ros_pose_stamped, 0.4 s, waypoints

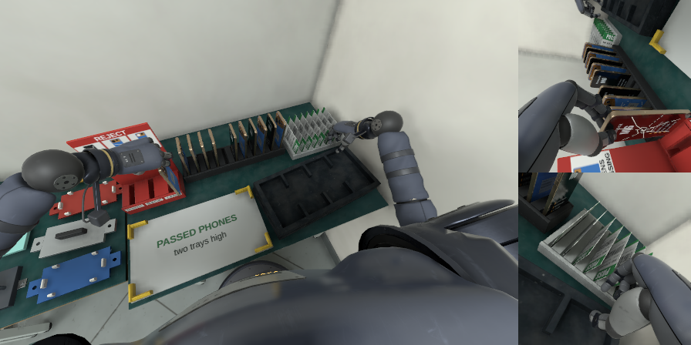R 483 -434 98, 0 0 -100, 99 16 0, 18, tips 15 24 124, 15 70 125, 6 43 75, -10 40 67, -21 39 60. L 488 157 230, 57 1 -82, -5 100 -3, 5, tips 15 -37 124, 24 -57 125, 7 -57 125, -10 -42 56, -22 -42 51. Base. Camera 116 -20 674, 50 -15 -85, -29 -96 0
right_pose: {position: {x: 0.4830, y: -0.4345, z: 0.0984}, orientation: {x: -0.650, y: -0.760, z: 0.000, w: 0.003}}
right_gripper: {position: 0.0179}
right_thumb: {thumb_x: 0.0148, thumb_y: 0.0238, thumb_z: 0.1243}
right_index: {index_x: 0.0151, index_y: 0.0700, index_z: 0.1252}
right_middle: {middle_x: 0.0061, middle_y: 0.0434, middle_z: 0.0745}
right_ring: {ring_x: -0.0099, ring_y: 0.0403, ring_z: 0.0665}
right_little: {little_x: -0.0213, little_y: 0.0391, little_z: 0.0601}
left_pose: {position: {x: 0.4880, y: 0.1570, z: 0.2298}, orientation: {x: -0.030, y: 0.953, z: -0.005, w: 0.300}}
left_gripper: {position: 0.0052}
left_thumb: {thumb_x: 0.0153, thumb_y: -0.0367, thumb_z: 0.1244}
left_index: {index_x: 0.0239, index_y: -0.0570, index_z: 0.1252}
left_middle: {middle_x: 0.0070, middle_y: -0.0569, middle_z: 0.1253}
left_ring: {ring_x: -0.0104, ring_y: -0.0420, ring_z: 0.0561}
left_little: {little_x: -0.0220, little_y: -0.0421, little_z: 0.0506}
base: {forward: 0.0000, left: 0.0000, turn_left: 0.000}

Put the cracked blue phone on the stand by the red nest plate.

right_pose: {position: {x: 0.4830, y: -0.4347, z: 0.0984}, orientation: {x: -0.650, y: -0.760, z: 0.000, w: 0.002}}
right_gripper: {position: 0.0181}
right_thumb: {thumb_x: 0.0152, thumb_y: 0.0235, thumb_z: 0.1239}
right_index: {index_x: 0.0147, index_y: 0.0701, index_z: 0.1249}
right_middle: {middle_x: 0.0060, middle_y: 0.0434, middle_z: 0.0746}
right_ring: {ring_x: -0.0102, ring_y: 0.0404, ring_z: 0.0662}
right_little: {little_x: -0.0211, little_y: 0.0393, little_z: 0.0596}
left_pose: {position: {x: 0.4975, y: 0.3036, z: 0.2273}, orientation: {x: -0.035, y: 0.948, z: -0.014, w: 0.315}}
left_gripper: {position: 0.0000}
left_thumb: {thumb_x: 0.0164, thumb_y: -0.0501, thumb_z: 0.1195}
left_index: {index_x: 0.0226, index_y: -0.0513, index_z: 0.1231}
left_middle: {middle_x: 0.0063, middle_y: -0.0509, middle_z: 0.1227}
left_ring: {ring_x: -0.0101, ring_y: -0.0418, ring_z: 0.0564}
left_little: {little_x: -0.0216, little_y: -0.0421, little_z: 0.0504}
